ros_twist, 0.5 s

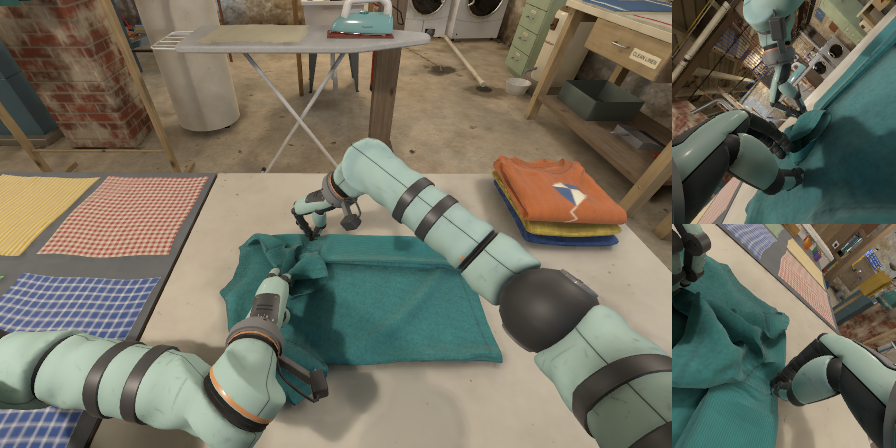R 643 49 15, 0 0 -100, 34 94 0, 0, tips 10 35 104, 15 39 104, 4 39 105. L 498 83 22, 52 0 -85, -85 0 -52, 22, tips 13 -22 104, 18 -57 105, 3 -57 105. Base. Head 0 28. Camera 225 1 451, 72 0 -70, 0 -100 0

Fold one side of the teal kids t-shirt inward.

right_twist: {linear: {x: 0.000, y: 0.000, z: 0.000}, angular: {x: 0.00, y: 0.00, z: 0.00}}
right_gripper: {position: 0.000}
right_thumb: {thumb_x: 0.000, thumb_y: 0.000, thumb_z: 0.000}
right_index: {index_x: 0.000, index_y: 0.000, index_z: 0.000}
right_middle: {middle_x: 0.000, middle_y: 0.000, middle_z: 0.000}
left_twist: {linear: {x: -0.051, y: 0.007, z: 0.014}, angular: {x: -0.01, y: 0.43, z: 0.00}}
left_gripper: {position: 0.024}
left_thumb: {thumb_x: -0.002, thumb_y: 0.013, thumb_z: 0.004}
left_index: {index_x: 0.002, index_y: -0.008, index_z: 0.003}
left_middle: {middle_x: 0.000, middle_y: -0.004, middle_z: 0.001}
cmd_vel: {linear: {x: 0.000, y: 0.000}, angular: {z: 0.000}}
head: {pan: 0.00, tilt: 0.00}
